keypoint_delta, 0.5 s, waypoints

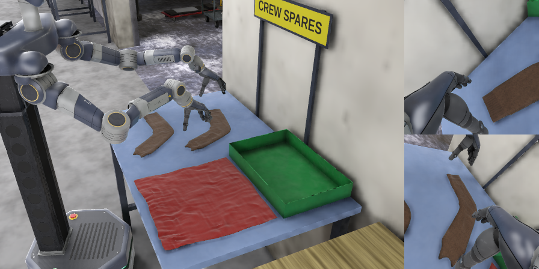R -52 818 1468, 0 100 0, 70 0 72, 96, tips 15 -12 123, 21 106 124, 4 106 125, -13 107 122, -28 104 102. L 31 817 1776, 0 100 0, -98 0 -21, 96, tips 15 12 123, 21 -106 124, 4 -106 125, -13 -107 122, -28 -104 102. Base. Camera 1724, -1 51 86, 100 2 0

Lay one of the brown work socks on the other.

R500507500500499499500499499i500500500r500500500 L499506500 B500500500
